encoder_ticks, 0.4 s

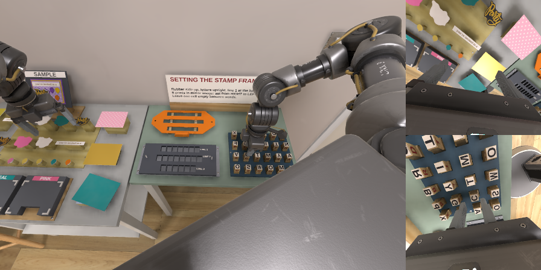R joints 85 58 -122 123 -60 -21 91, 353 -372 81, 0 0 -100, -86 51 0, 33. L joints 94 2 -133 30 -68 38 118, 700 236 205, 1 0 -100, -10 -100 0, 110. Torso joints 839. Base. Head -28 55. Camera 113 -34 718, 50 -27 -82, -47 -88 0
3010,2710,665,3451,1366,1806,3078,33,3113,2074,534,2388,1270,2482,3393,110,839,0,0,2048,1725,2679

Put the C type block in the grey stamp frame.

2984,2700,661,3441,1381,1780,3069,33,3113,2074,534,2388,1269,2481,3394,110,839,0,0,2048,1726,2679
